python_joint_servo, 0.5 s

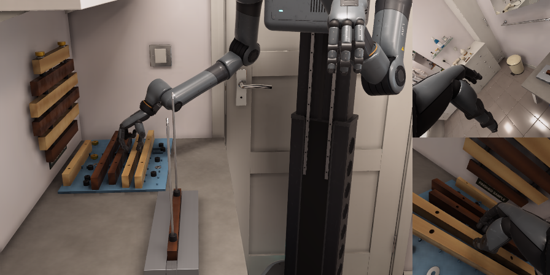R joints -27 13 14 92 -5 -39 51, 312 -542 72, 8 5 -99, 55 -83 0, 24, tips 17 26 124, 25 67 125, 6 67 125, -13 40 67. L joints 20 8 -12 128 -10 -115 30, 509 216 464, 0 0 -100, -94 -33 0, 96, tips 17 13 122, 29 -106 123, 6 -107 125, -18 -107 121. Torso joints 896. Camera 1424 490 627, -79 -51 -33, -54 84 -2
right.servo_j([-0.476, 0.234, 0.245, 1.602, -0.079, -0.672, 0.897])
right.gripper.move(0.024)
right.move_thumb(0.017, 0.026, 0.124)
right.move_index(0.025, 0.067, 0.125)
right.move_middle(0.006, 0.067, 0.125)
right.move_ring(-0.013, 0.040, 0.067)
left.servo_j([0.357, 0.138, -0.207, 2.236, -0.179, -2.010, 0.530])
left.gripper.move(0.096)
left.move_thumb(0.017, 0.013, 0.122)
left.move_index(0.029, -0.106, 0.123)
left.move_middle(0.006, -0.107, 0.125)
left.move_ring(-0.018, -0.107, 0.121)
torso.move(0.896)

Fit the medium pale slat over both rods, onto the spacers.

right.servo_j([-0.461, 0.234, 0.231, 1.543, -0.112, -0.631, 0.938])
right.move_thumb(0.017, 0.027, 0.124)
left.servo_j([0.356, 0.138, -0.207, 2.235, -0.179, -2.008, 0.530])
